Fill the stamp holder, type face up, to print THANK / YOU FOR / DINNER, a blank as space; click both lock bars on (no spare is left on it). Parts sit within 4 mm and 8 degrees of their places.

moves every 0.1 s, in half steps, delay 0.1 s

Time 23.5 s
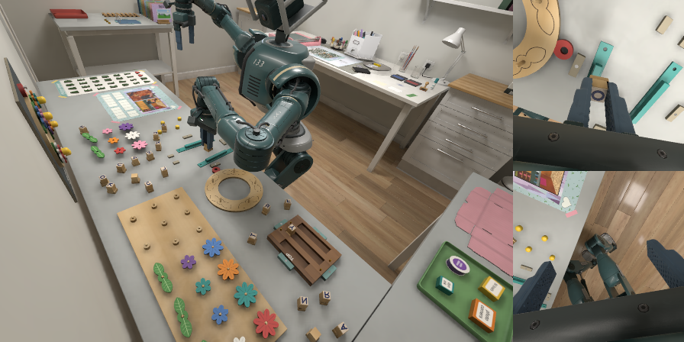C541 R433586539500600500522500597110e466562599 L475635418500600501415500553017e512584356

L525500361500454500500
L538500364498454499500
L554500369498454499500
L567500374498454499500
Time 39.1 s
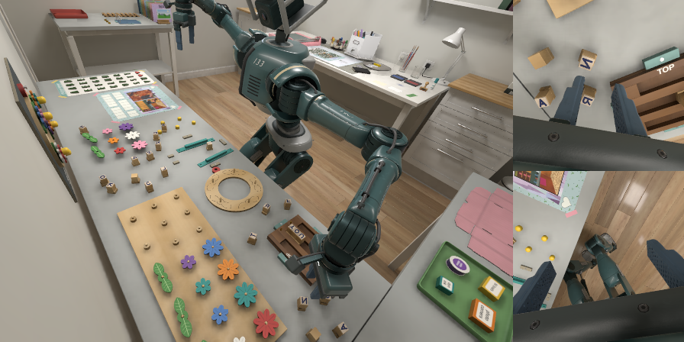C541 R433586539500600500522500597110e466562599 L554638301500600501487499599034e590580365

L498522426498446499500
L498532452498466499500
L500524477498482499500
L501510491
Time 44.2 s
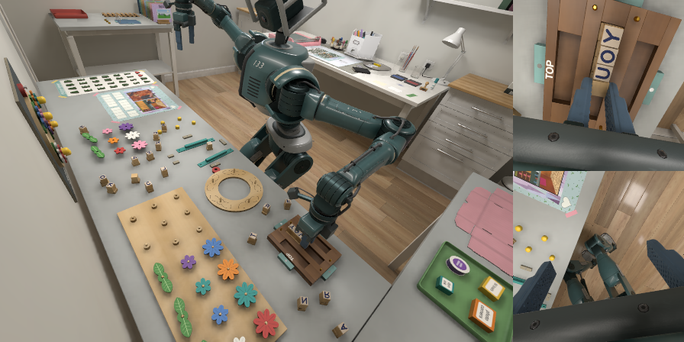C541 R433586539500600500522500597110e466563598 L558647337500600500576500565017e611583389

hold
hold
L500504500500500500517
hold
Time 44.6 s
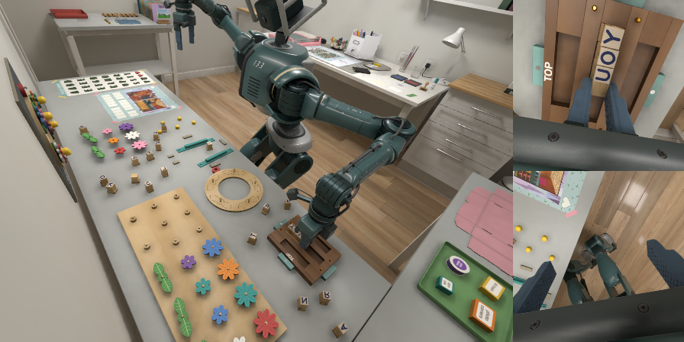C541 R433586539500600500522500597110e466563598 L558648337500600500576500565017e611583389

hold
hold
L500496500
L500468500e500498500
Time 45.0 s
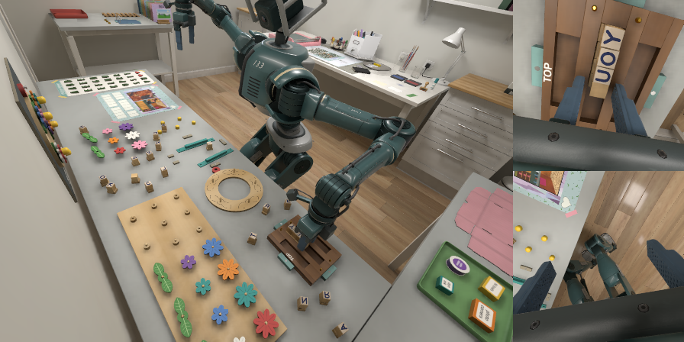C541 R433586539500600500522500597110e466563598 L558648337500600500576500565034e611583389

L499438502e503494502
L482442503498504496500
L457470502496508495500
L418490497491516492500
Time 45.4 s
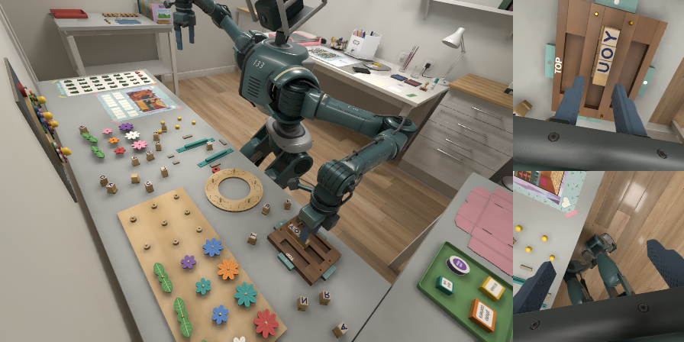C541 R434586539500600500522500597110e466563598 L555638337501600499578500563034e611582388

L384496495486522492500e437494418
L362498496485526491500e415498402
L357498498485526491500e400502402
L357496505482526491500e390502411
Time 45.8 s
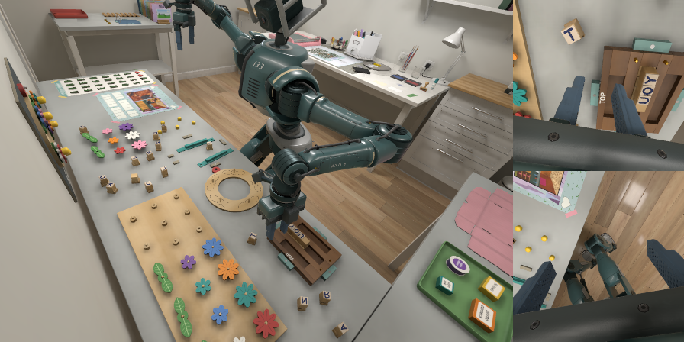C541 R433586539500600500522500597110e466563598 L531637336507599489587499550034e599581373

L360500518481526493500e383508423
L361498533483526494500
L365496545483526494500
L368498556481526496500
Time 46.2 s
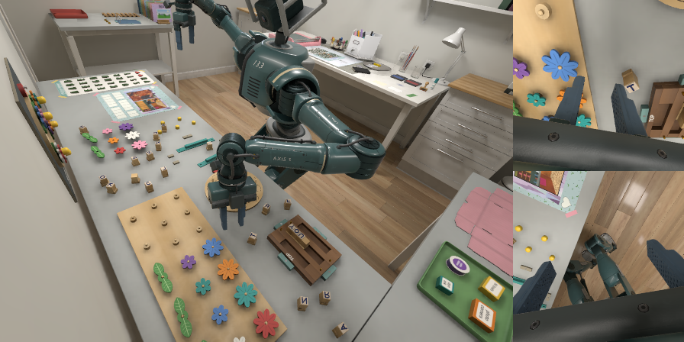C541 R433586539500600500522500597110e466563598 L501637341509597476594499533034e575582356

L371498562480526498500
L371498562483526497500
L369496559485524498500e353508500
L365496554487520499500e354502514
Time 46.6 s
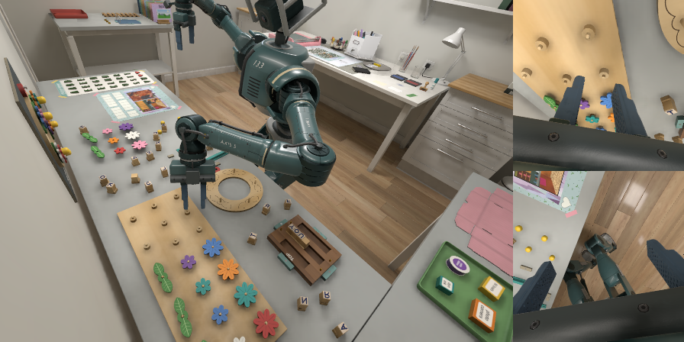C541 R433586539500600500522500597110e466563598 L474637353506592462599499515034e545585350

L360496546487518502500
L358498545488516500500
L358498545490516501500
L358498545490514501500
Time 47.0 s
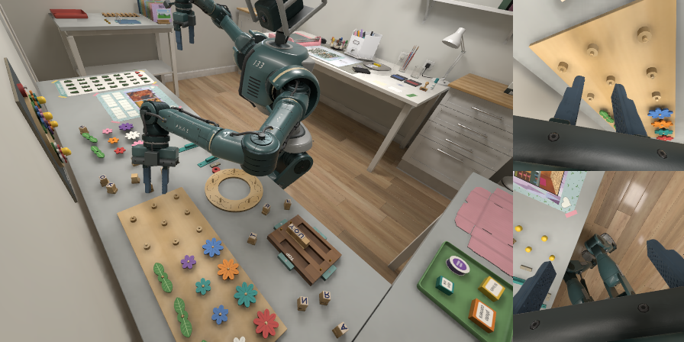C541 R433586539500600500522500597110e466563598 L445637363502589454600499503034e515585355

L361498545492512502500
L372504542495512501500
L388512538495510501500e416500580
L419524526495508501500e439506566
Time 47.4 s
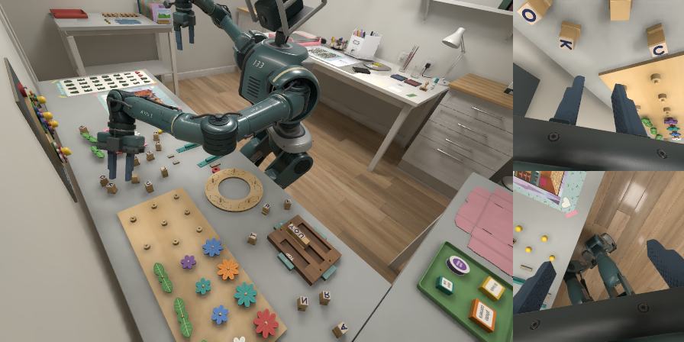C541 R433586539500600500522500597110e466563598 L418637372498586449600499494034e491586370

L447530517e463508546
L475526506e488510521
hold
hold
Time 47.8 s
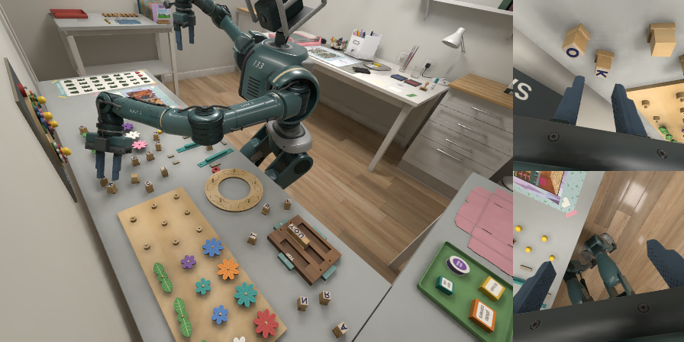C541 R433586539500600500522500597110e466563598 L408642375496585447600500492034e481587381

hold
L504524498500496500500
L505544499500492500500
L505546499500492500500
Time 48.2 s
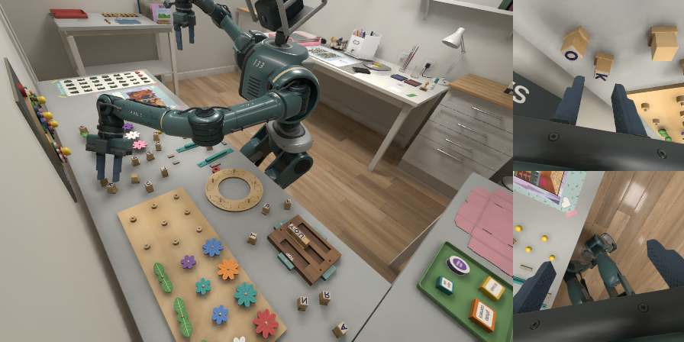C541 R433586539500600500522500597110e466563598 L408645375497585447600500494034e481588381

L500530500
L500516500500500500500
hold
hold
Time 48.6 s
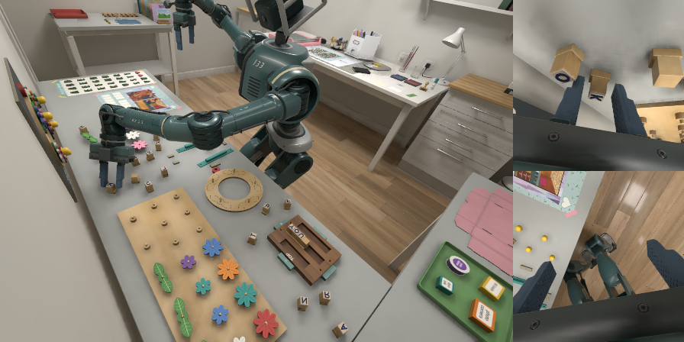C541 R433586539500600500522500597110e466563598 L409651375498585447600500496034e481592383

hold
L500500500500500500477
hold
hold
hold
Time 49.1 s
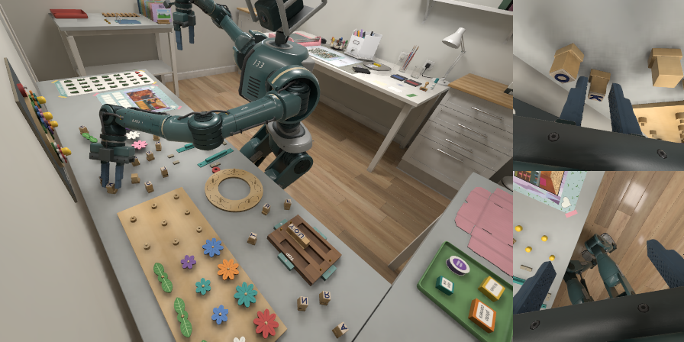C541 R433586539500600500522500597110e466563598 L409651375498585447600500496022e481592382

hold
hold
L500478500500500500493
L500440500
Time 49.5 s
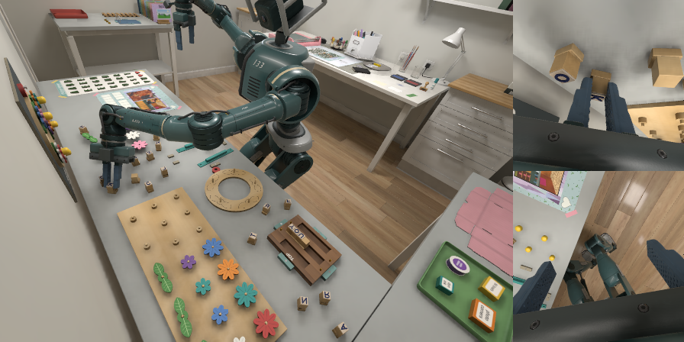C541 R433586539500600500522500597110e466563598 L409651375498585447600500496017e481592382

L512420496
L533428487500498500500
L566456472500494500500
L600480458500490500500e575488422
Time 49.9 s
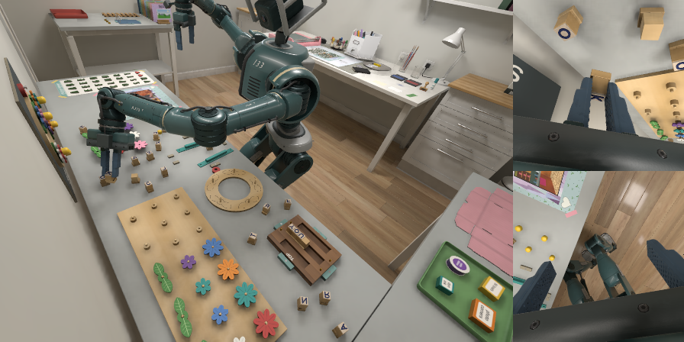C541 R433586539500600500522500597110e466563598 L413636373498585447600501497017e483586378

L624498446500488500500e593492416
L636502442501486498500
L637504443501486498500
L636502444499486497500
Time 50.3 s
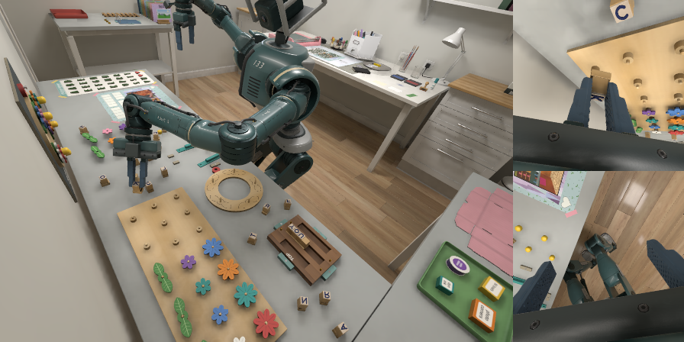C541 R433586539500600500522500597110e466563598 L439635363502585447600501505017e502585361

L637502443499484497500
L637502443501482498500
L637504440500480500500
L634504433500478500500
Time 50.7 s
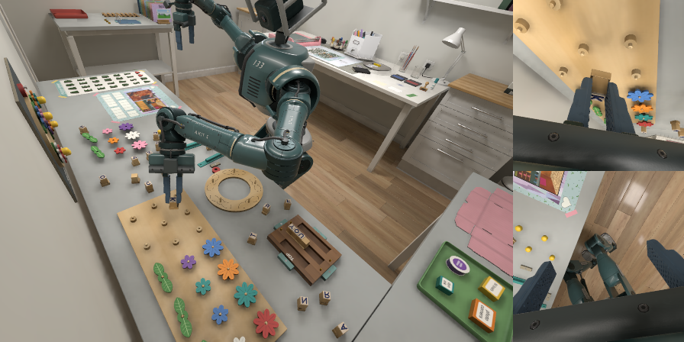C541 R433586539500600500522500597110e466563598 L467635351508585448599500516017e528585351

L628502428501476498500
L622502422501476498500
L623502420500476500500
L624500426500474500500
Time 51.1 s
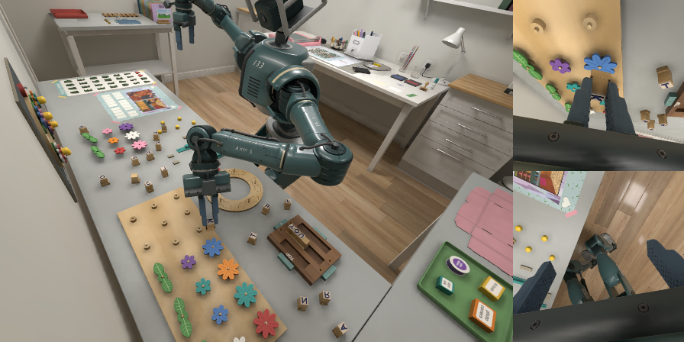C541 R433586539500600500522500597110e466563598 L493635336517585450595500532017e555583350

L628500435500474500500e609492533
L633502442498474499500e605494542
L638502457498476499500e602494552
L641500475501476498500e601496561
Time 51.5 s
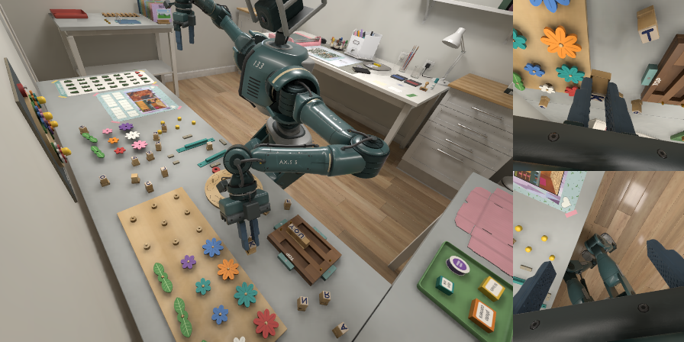C541 R433586539500600500522500597110e466563598 L521635323526585453587501549017e578582358

L636502496501478498500
L620502514500480500500
L594504522500484500500
L561508518500490500500e538498542
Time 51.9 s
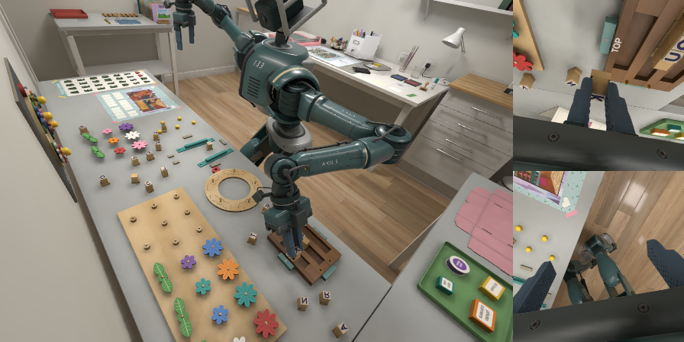C541 R433586539500600500522500597110e466563598 L548635323532585458579500562017e597580371

L533524511501494498500e516504519
L512542503
L503542499
L498524499
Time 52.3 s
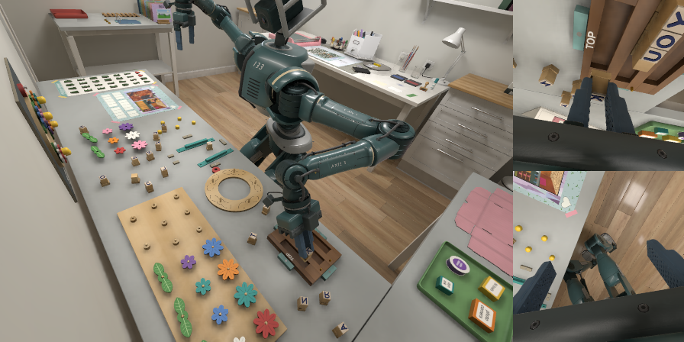C541 R433586539500600500522500597110e466564598 L554641325535585460576500565017e603580377

hold
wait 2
L501504498
L502508497502500501500
L503510495
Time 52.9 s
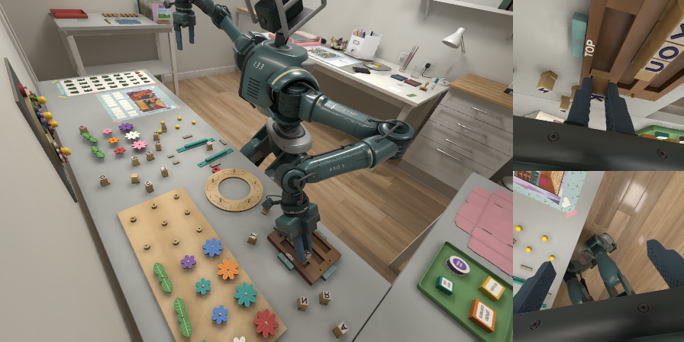C541 R433586539500600500522500597110e466564598 L554643325534585460576500565017e602579376

L503508495502502501500
L502508497
L501508498
L500510500
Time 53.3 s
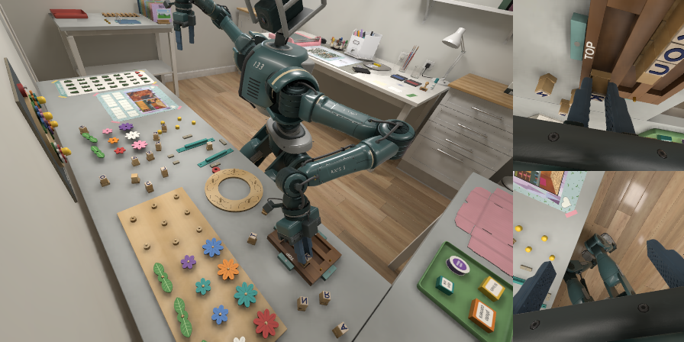C541 R433586539500600500522500597110e466564598 L555645324533585460577500564017e602579376

L501510498
L501512498
L501508498
L500504500
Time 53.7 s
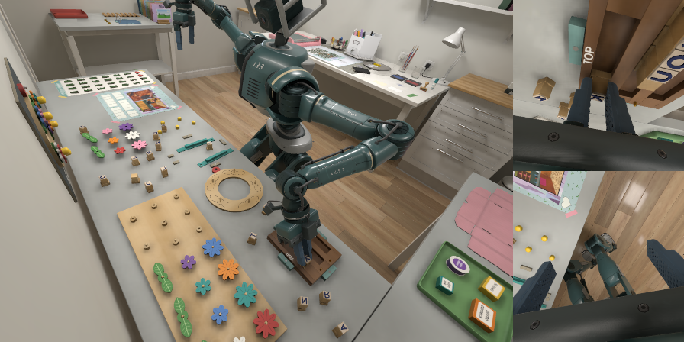C541 R433586539500600500522500597110e466564598 L555647324534585460577500564017e602579376

hold
hold
L500502500500500500517
hold
hold
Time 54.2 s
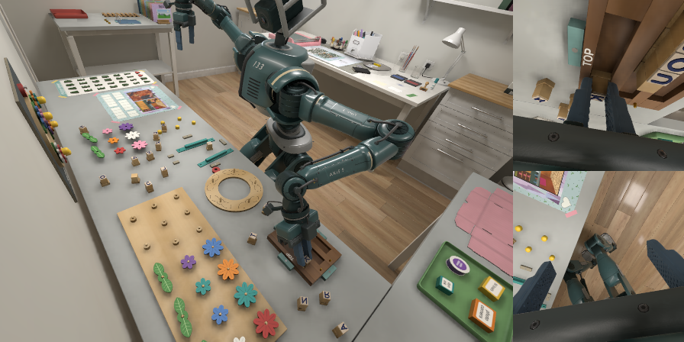C541 R433586539500600500522500597110e466564598 L555648324534585460577500564021e602579376

hold
L500492500
L500462500e509504508
L504438498503494502500e509504512
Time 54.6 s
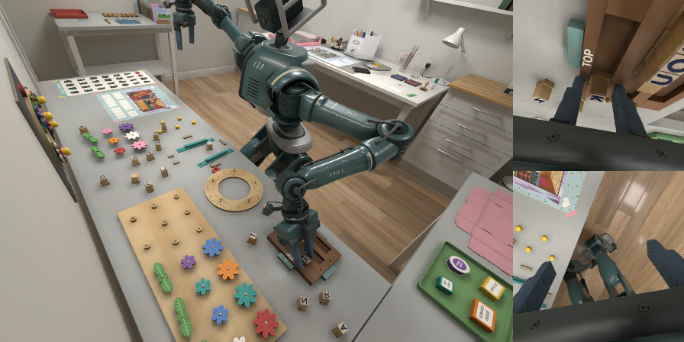C541 R433586539500600500522500597110e466564598 L555647324534585460577500564034e602579376

L510450487512478512500e501506503
L514480473520458521500e490520489
L502494450528436535500
L487502432529424545500
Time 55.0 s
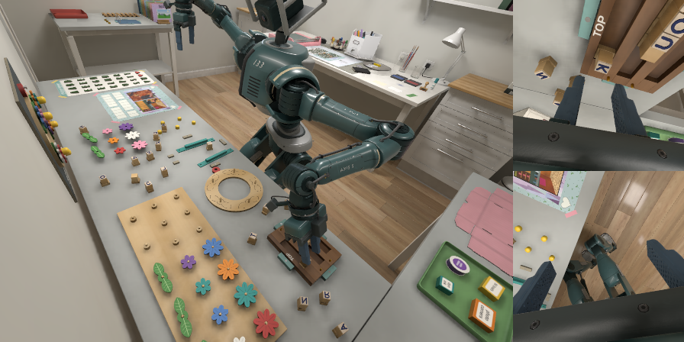C541 R433586539500600500522500597110e466563598 L557638321532590471566500575034e602581376

L472508418523428547500
L466514417515438542500
L471524431507456530500
L481530454503472518500
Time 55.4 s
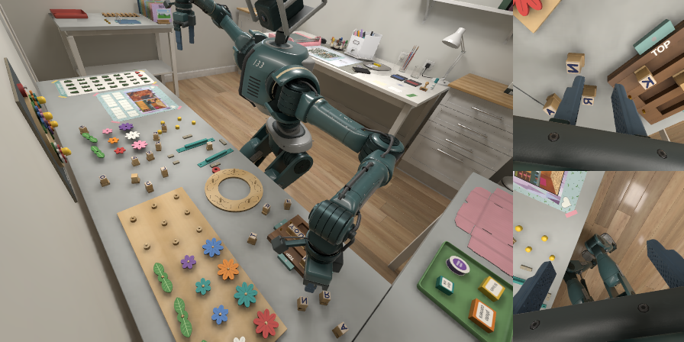C541 R433586539500600500522500597110e466563598 L552640305508600499521499598034e592585366

L493520477499488509500
L498508492
hold
L500500500498500499500
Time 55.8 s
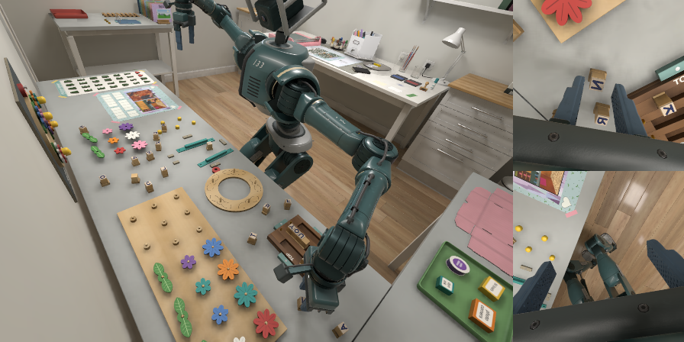C541 R433586539500600500522500597110e466563598 L550644299500600500509500600034e588586363

hold
hold
L502514501e500510500
L502528501
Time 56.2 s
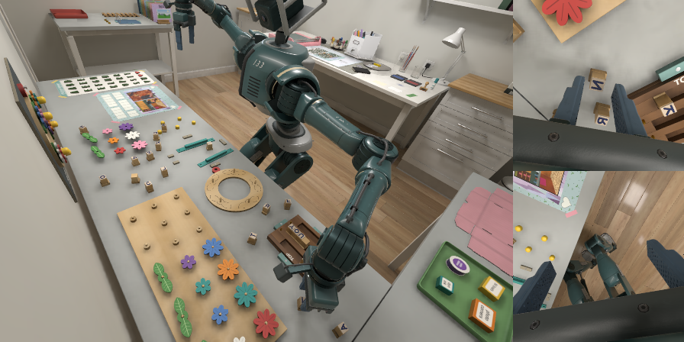C541 R433586539500600500522500597110e466563598 L550644299500600500509500600034e588586364

L501532498
L501526498
L500514500
hold
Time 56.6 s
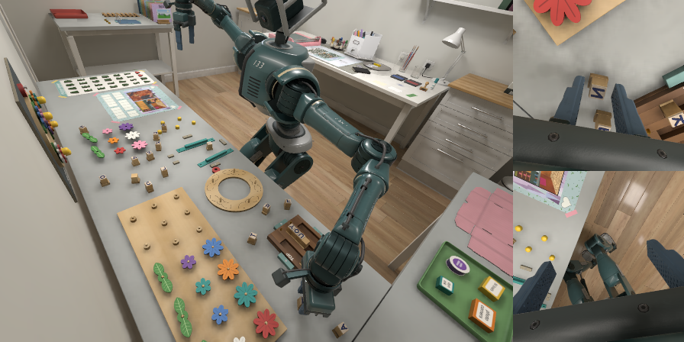C541 R433586539500600500522500597110e466563598 L550649299500600500509500600034e588587363

hold
L500500500
L500500500500502500477
hold
hold
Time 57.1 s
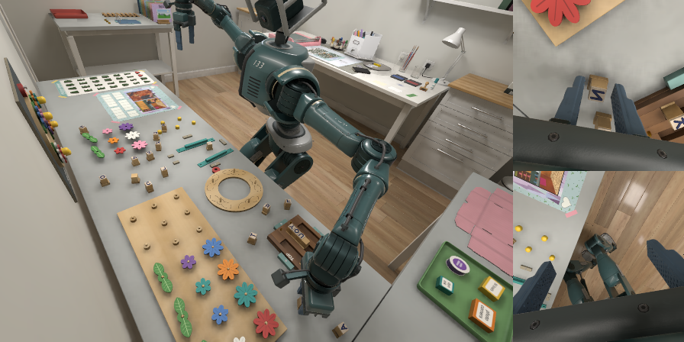C541 R433586539500600500522500597110e466563598 L550650299500600500509500600029e588587364

hold
hold
hold
L500494500500500500493
L500462500
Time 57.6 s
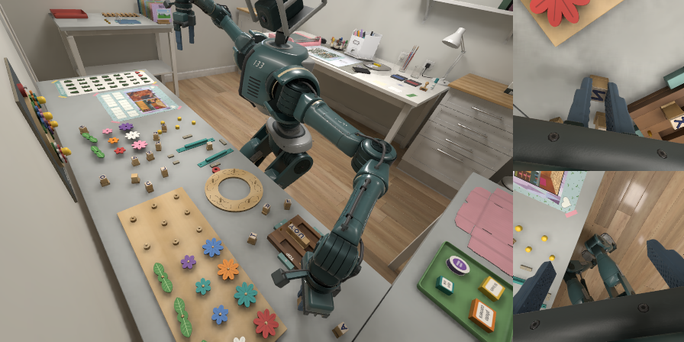C541 R433586539500600500522500597110e466563598 L550650299500600500509500600017e588587364

L501428510500506500500
L505428557500542500500
L508452607500582500500e570508558
L511482637500606500500e580516576
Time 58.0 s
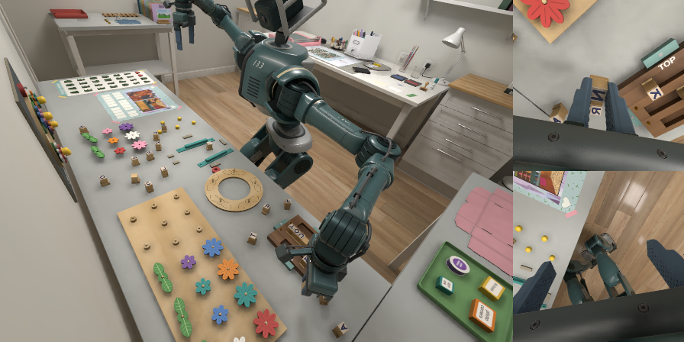C541 R433586539500600500522500597110e466563598 L550638306500600499528501596017e591586366

L508506633501604498500
L504534586501566498500
L500552535503526499500
L499540506
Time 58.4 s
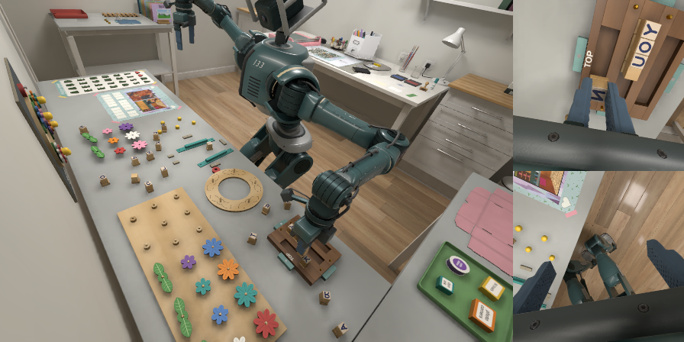C541 R433586539500600500522500597110e466563598 L551640328500600499576500565017e605588380

L500516500
hold
L500500500
hold
L499506497
L499510497
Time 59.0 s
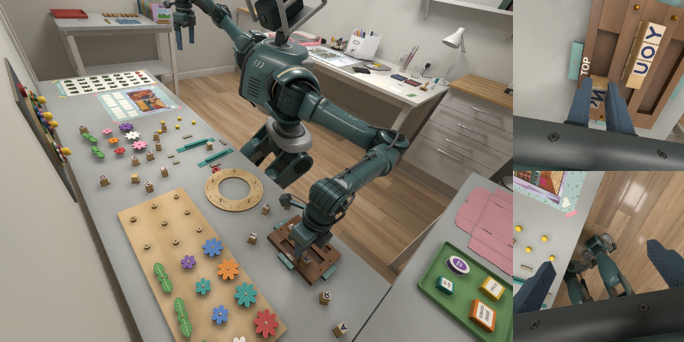C541 R433586539500600500522500597110e466563598 L551644328500600500577499564017e605589380

L499510497
L498510499
L500510500
L501510498
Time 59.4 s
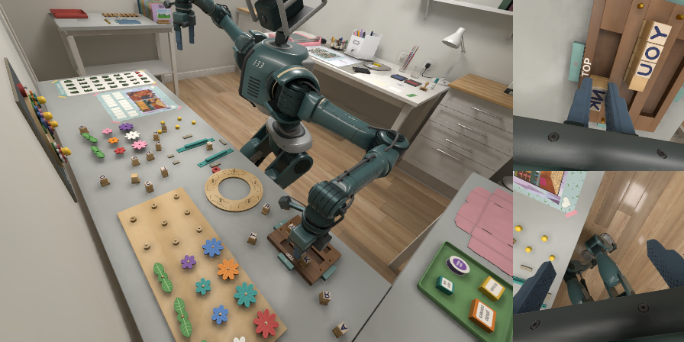C541 R433586539500600500522500597110e466563598 L551646328500600500577500564017e605589380

L502510497
L501510498e502512504
Le502510504
L500504500
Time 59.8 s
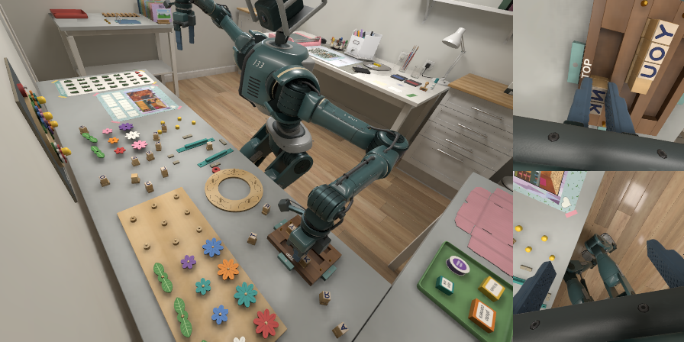C541 R433586539500600500522500597110e466563598 L552648327500600500577500564017e605589380

L500504500500500500500
hold
L500500500
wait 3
L500500500500500500517
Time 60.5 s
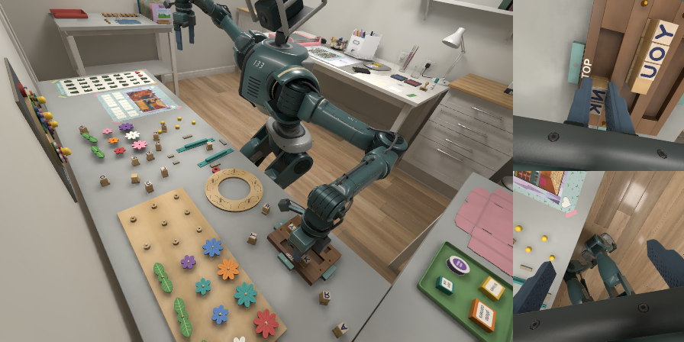C541 R433586539500600500522500597110e466563598 L552648327500600500577500564017e605590380

hold
hold
hold
hold
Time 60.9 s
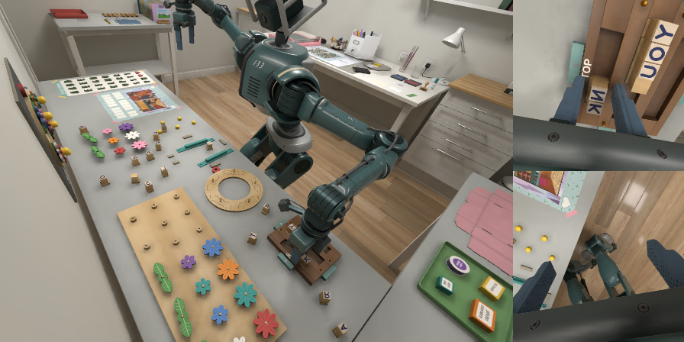C541 R433586539500600500522500597110e466563598 L552648327500600500577500564034e605590380

L500478500
L503446499
L510442483500502500500
L521466454500504500500
